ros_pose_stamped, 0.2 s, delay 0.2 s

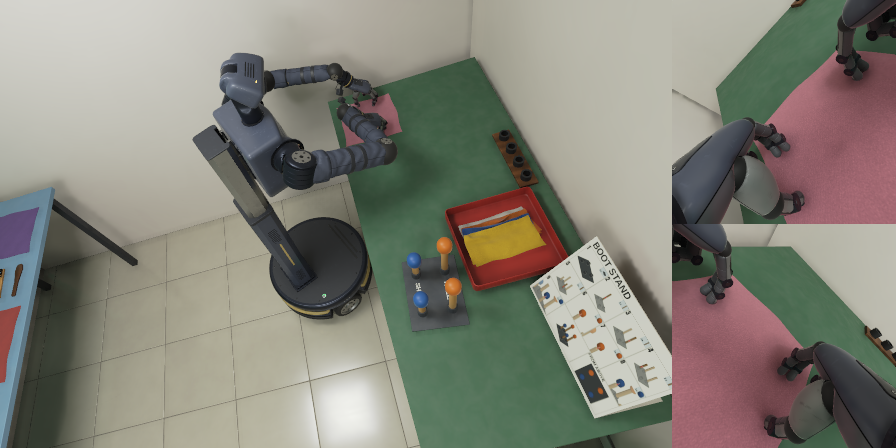R 506 38 15, 1 0 -100, 98 -21 1, 53, tips 14 13 124, 24 81 126, 6 81 125, -10 40 66, -21 39 60. L 581 202 15, 1 0 -100, -80 59 -1, 53, tips 15 -12 125, 23 -80 125, 6 -81 126, -10 -40 66, -21 -39 60. Base. Camera -145 -1153 1489, 14 52 -84, 80 -56 -21
right_pose: {position: {x: 0.5061, y: 0.0378, z: 0.0152}, orientation: {x: 0.779, y: 0.627, z: 0.005, w: 0.002}}
right_gripper: {position: 0.0530}
right_thumb: {thumb_x: 0.0144, thumb_y: 0.0128, thumb_z: 0.1244}
right_index: {index_x: 0.0242, index_y: 0.0806, index_z: 0.1258}
right_middle: {middle_x: 0.0064, middle_y: 0.0809, middle_z: 0.1255}
right_ring: {ring_x: -0.0099, ring_y: 0.0403, ring_z: 0.0657}
right_little: {little_x: -0.0214, little_y: 0.0390, little_z: 0.0597}
left_pose: {position: {x: 0.5815, y: 0.2017, z: 0.0153}, orientation: {x: -0.451, y: 0.893, z: -0.003, w: 0.004}}
left_gripper: {position: 0.0530}
left_thumb: {thumb_x: 0.0151, thumb_y: -0.0125, thumb_z: 0.1245}
left_index: {index_x: 0.0234, index_y: -0.0804, index_z: 0.1254}
left_middle: {middle_x: 0.0058, middle_y: -0.0807, middle_z: 0.1256}
left_ring: {ring_x: -0.0095, ring_y: -0.0398, ring_z: 0.0657}
left_little: {little_x: -0.0210, little_y: -0.0388, little_z: 0.0597}
base: {forward: 0.0000, left: 0.0000, turn_left: 0.000}

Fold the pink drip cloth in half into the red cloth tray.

right_pose: {position: {x: 0.5062, y: 0.0378, z: 0.0112}, orientation: {x: 0.778, y: 0.628, z: 0.003, w: 0.002}}
right_gripper: {position: 0.0354}
right_thumb: {thumb_x: 0.0154, thumb_y: 0.0171, thumb_z: 0.1243}
right_index: {index_x: 0.0241, index_y: 0.0756, index_z: 0.1258}
right_middle: {middle_x: 0.0064, middle_y: 0.0763, middle_z: 0.1254}
right_ring: {ring_x: -0.0100, ring_y: 0.0404, ring_z: 0.0650}
right_little: {little_x: -0.0212, little_y: 0.0391, little_z: 0.0598}
left_pose: {position: {x: 0.5817, y: 0.2019, z: 0.0113}, orientation: {x: -0.450, y: 0.893, z: -0.003, w: 0.003}}
left_gripper: {position: 0.0344}
left_thumb: {thumb_x: 0.0149, thumb_y: -0.0169, thumb_z: 0.1245}
left_index: {index_x: 0.0234, index_y: -0.0759, index_z: 0.1254}
left_middle: {middle_x: 0.0069, middle_y: -0.0765, middle_z: 0.1254}
left_ring: {ring_x: -0.0099, ring_y: -0.0401, ring_z: 0.0653}
left_little: {little_x: -0.0213, little_y: -0.0393, little_z: 0.0594}
